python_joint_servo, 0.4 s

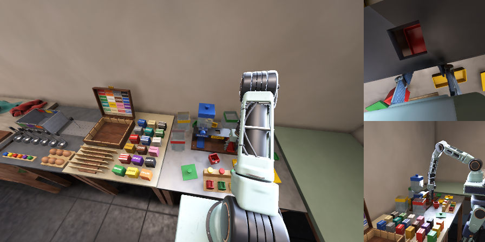R joints 3 59 -17 100 34 26 -44, 500 -138 48, 1 0 -100, 1 -100 0, 66. Torso joints 435. Base. Camera -2 147 831, 67 10 -74, 15 -99 0
arm.servo_j([0.056, 1.025, -0.294, 1.747, 0.602, 0.455, -0.773])
arm.gripper.move(0.066)
torso.move(0.435)
base.move(0.000, 0.000, 0.000)

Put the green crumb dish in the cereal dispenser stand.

arm.servo_j([0.044, 0.973, -0.317, 1.771, 0.586, 0.487, -0.756])
arm.gripper.move(0.074)
